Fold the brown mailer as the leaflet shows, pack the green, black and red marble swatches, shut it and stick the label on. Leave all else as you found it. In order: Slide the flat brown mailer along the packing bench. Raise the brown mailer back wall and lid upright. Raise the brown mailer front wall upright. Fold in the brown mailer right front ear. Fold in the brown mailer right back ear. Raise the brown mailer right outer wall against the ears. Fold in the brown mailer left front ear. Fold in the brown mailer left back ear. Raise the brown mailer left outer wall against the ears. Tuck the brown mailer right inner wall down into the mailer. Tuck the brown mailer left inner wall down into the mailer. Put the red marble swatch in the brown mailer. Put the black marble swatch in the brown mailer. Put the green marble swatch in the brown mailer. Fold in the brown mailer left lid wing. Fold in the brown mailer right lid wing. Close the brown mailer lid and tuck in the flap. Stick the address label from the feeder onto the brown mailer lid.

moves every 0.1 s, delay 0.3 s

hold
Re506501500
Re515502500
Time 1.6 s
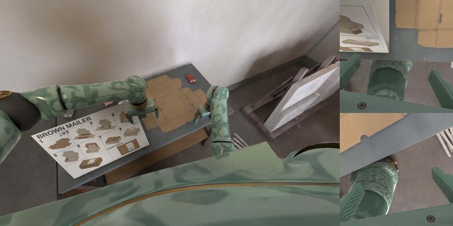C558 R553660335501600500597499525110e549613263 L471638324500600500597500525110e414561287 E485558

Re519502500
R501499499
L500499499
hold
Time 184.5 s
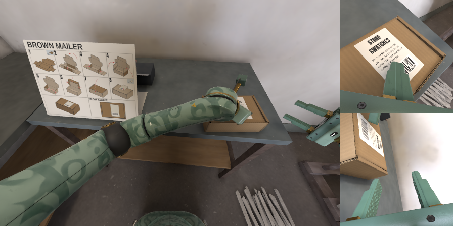C552 R606587320438510578501401514050e640535223 L568598327564562546558500419000e464582289 E500552

L498503502499500501540
L489488501499500501540
L477473500500500501540
L463473499500500500514
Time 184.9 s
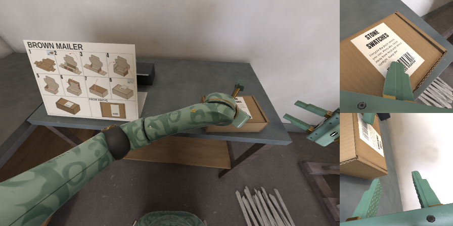C552 R606587320438510578501401514050e640535223 L568598327565561546558500418000e464583289 E500552

L451483500e457501509
L447489501
L446490501
L446491500
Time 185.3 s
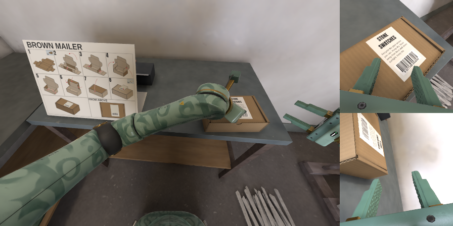C552 R606587320438510578501401514050e640535223 L555589326564561546558500419051e451582292 E500552

L450491500
L469494500
hold
L499500500
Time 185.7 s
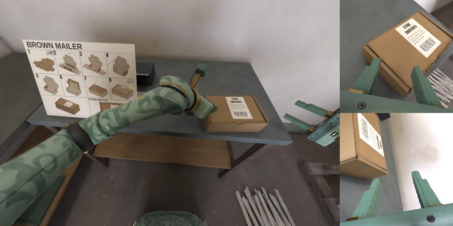C552 R606587320438510578501401514050e640535222 L532585326564561546558500419051e430583292 E500552

hold
hold
hold
hold
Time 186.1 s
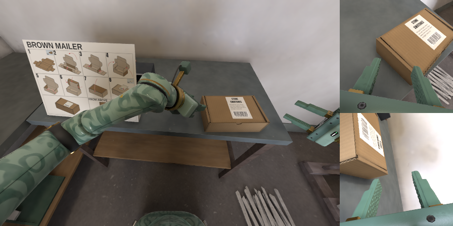C552 R606587320438510578501401514050e640534222 L527585326564562546558500418051e427582291 E500552

L499500500
hold
hold
hold
hold
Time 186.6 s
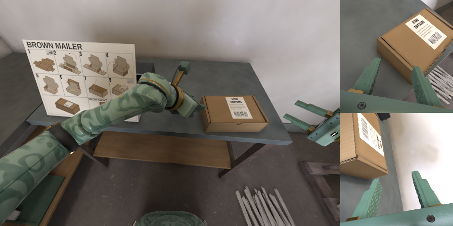C552 R606587320438510578501401514050e640535222 L526585327564562546558500418051e427582291 E500552

hold
hold
hold
hold
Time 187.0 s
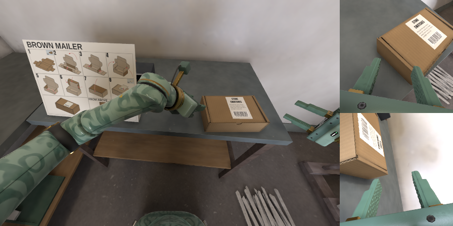C552 R606587320438510578501401514050e640535222 L526585326564562546558500418051e427582291 E500552

hold
hold
hold
hold
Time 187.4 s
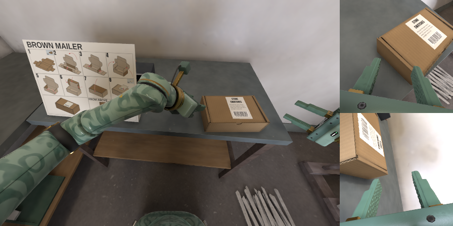C552 R606587320438510578501401514050e640535222 L526585327564562546558500419051e427582291 E500552

done
